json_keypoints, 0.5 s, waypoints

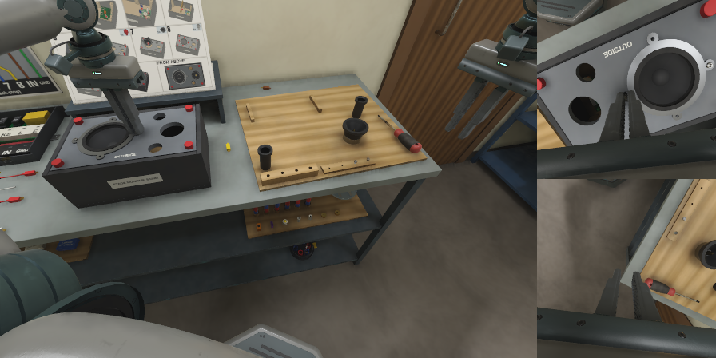R 684 -228 979, 0 0 -100, 62 78 0, 20. L 465 505 947, 0 0 -100, -31 95 0, 7. Base. Camera 127 28 1322, 60 22 -77, 34 -94 0
{"right": {"points": [684.7, -227.9, 1098.7, 672.0, -244.0, 978.8, 697.0, -212.4, 978.7]}, "left": {"points": [465.0, 505.0, 1066.9, 460.8, 517.8, 946.9, 469.2, 492.0, 946.9]}, "base": [0.0, 0.0, 0.000]}

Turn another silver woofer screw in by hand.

{"right": {"points": [684.4, -227.4, 1099.1, 671.8, -243.4, 979.1, 696.9, -211.9, 979.1]}, "left": {"points": [464.3, 504.5, 1066.6, 466.9, 513.7, 946.6, 461.4, 494.5, 946.7]}, "base": [-0.1, 0.1, 0.000]}
